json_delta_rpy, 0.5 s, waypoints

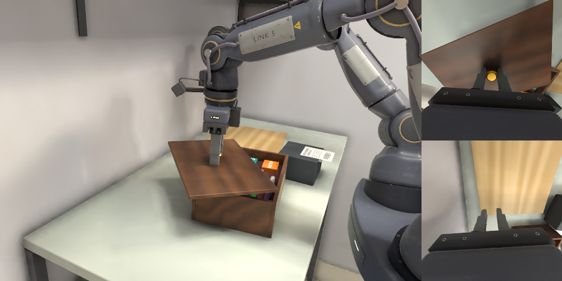R 602 -279 143, 1 0 -100, -100 4 -1, 21. L 507 84 136, 1 -1 -100, 10 -100 2, 25. Base. Camera 361 717 416, 23 -91 -35, -96 -26 5

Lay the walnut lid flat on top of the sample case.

{"right": {"position": {"x": 0.0, "y": -0.2, "z": -0.1}}, "left": {"position": {"x": -35.6, "y": -54.1, "z": -0.2}, "rotation": {"roll": 0.1, "pitch": -0.8, "yaw": -21.1}, "grip": 0.15}, "base": {"forward": -0.2, "left": 0.1, "turn_left": 0.0}}
